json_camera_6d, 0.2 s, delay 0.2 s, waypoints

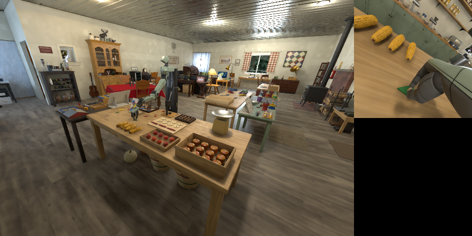R -579 4 1857, -4 93 38, -77 21 -60, 0, tips 19 43 150, 22 71 151, 8 53 89, -13 48 80. Base. Camera 756, 3 -92 -38
{"arm": {"position": [-0.579, 0.004, 1.857], "rotation": [0.633, 0.315, -0.707, -0.773, 0.210, -0.599], "gripper": 0.000, "thumb": [0.019, 0.043, 0.150], "index": [0.022, 0.071, 0.151], "middle": [0.008, 0.053, 0.089], "ring": [-0.013, 0.048, 0.080]}, "base": [0.000, 0.000, 0.000]}

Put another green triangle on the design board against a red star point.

{"arm": {"position": [-0.579, 0.004, 1.857], "rotation": [0.631, 0.314, -0.709, -0.774, 0.208, -0.598], "gripper": 0.000, "thumb": [0.020, 0.048, 0.148], "index": [0.022, 0.066, 0.149], "middle": [0.008, 0.053, 0.087], "ring": [-0.013, 0.048, 0.077]}, "base": [0.000, 0.000, 0.001]}
